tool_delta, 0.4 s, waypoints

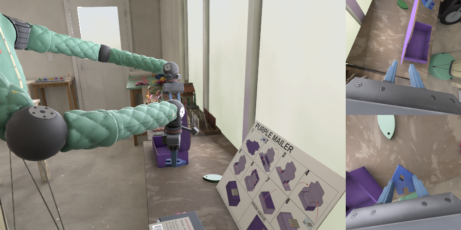R -10 466 902, 0 100 0, -7 0 -100, 47. L 1 343 1313, 9 86 -49, -98 -1 -19, 31. Base. Camera 560, -1 29 96, 100 4 0

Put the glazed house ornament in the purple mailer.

R466342489500500471489 L500500500 B500500500
